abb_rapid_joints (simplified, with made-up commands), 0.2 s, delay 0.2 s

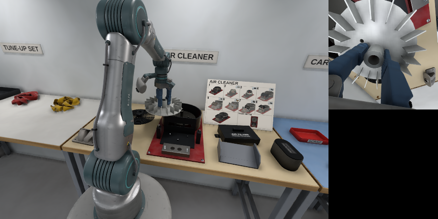R joints 33 14 104 0 63 -51, 436 -260 170, -1 1 -100, -32 95 1, 38. Torso joints 108. Base. Camera -322 -41 536, 85 -27 -45, -29 -96 2
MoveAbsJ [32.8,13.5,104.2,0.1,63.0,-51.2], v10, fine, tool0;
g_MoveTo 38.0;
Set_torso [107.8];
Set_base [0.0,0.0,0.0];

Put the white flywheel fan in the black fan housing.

MoveAbsJ [39.6,23.7,89.4,-0.2,67.3,-41.3], v300, fine, tool0;
g_MoveTo 1.2;
Set_base [0.1,-0.1,0.0];
